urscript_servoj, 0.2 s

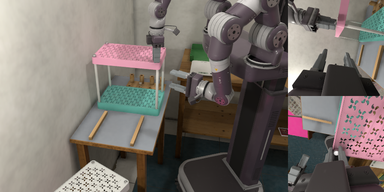R joints -14 16 23 109 0 31 19, 395 -106 321, 1 0 -100, -9 -100 0, 17. L joints 10 27 85 85 -60 -100 -105, 365 49 289, 66 -75 2, 2 -2 -100, 54. Torso joints 800. Base. Camera 738 990 819, -21 -83 -52, -97 25 -1
servoj([-0.2425, 0.2786, 0.4082, 1.9007, -0.0042, 0.5486, 0.3396]) # right
rq_move(208) # right
servoj([0.1751, 0.4676, 1.4816, 1.4875, -1.0547, -1.7448, -1.8296]) # left
rq_move(109) # left
set_torso([0.800])
set_base([0.000, 0.000, 0.0000])

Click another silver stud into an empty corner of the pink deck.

servoj([-0.2428, 0.2837, 0.4111, 1.8993, -0.0046, 0.5431, 0.3315]) # right
rq_move(170) # right
servoj([0.1745, 0.4660, 1.4809, 1.4892, -1.0540, -1.7443, -1.8288]) # left
set_base([0.000, 0.000, -0.0001])
